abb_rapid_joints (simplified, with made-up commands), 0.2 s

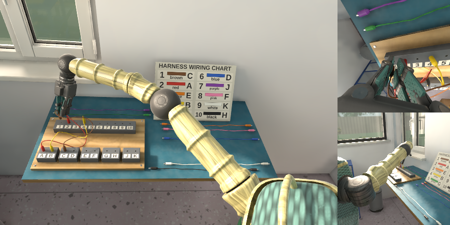R joints 108 15 49 34 -27 -85 -91, 1026 -183 99, -6 39 -92, -99 -16 -1, 11. Torso joints 464. Base. Camera 204 245 931, 37 -62 -69, -81 -58 10
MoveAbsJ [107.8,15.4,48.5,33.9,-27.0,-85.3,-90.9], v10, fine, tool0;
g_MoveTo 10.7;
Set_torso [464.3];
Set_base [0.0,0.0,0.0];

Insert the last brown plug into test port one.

MoveAbsJ [107.8,15.4,48.5,34.3,-26.9,-85.0,-90.7], v20, fine, tool0;
g_MoveTo 0.0;
Set_base [0.0,0.1,0.0];
